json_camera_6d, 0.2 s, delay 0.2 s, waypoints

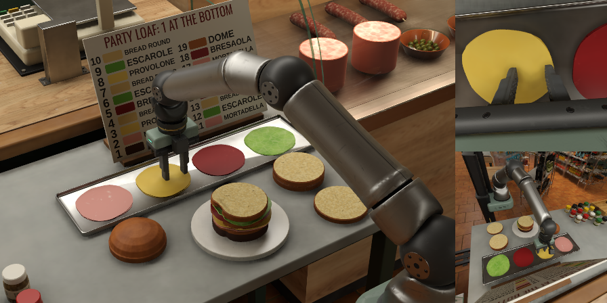R -122 45 1757, 1 82 58, 85 -31 43, 37. Camera 1070, -1 -82 -58
{"arm": {"position": [-0.122, 0.045, 1.757], "rotation": [-0.532, -0.485, 0.694, 0.847, -0.313, 0.430], "gripper": 0.037}}

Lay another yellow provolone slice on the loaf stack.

{"arm": {"position": [-0.122, 0.052, 1.762], "rotation": [-0.533, -0.487, 0.692, 0.846, -0.313, 0.431], "gripper": 0.032}}
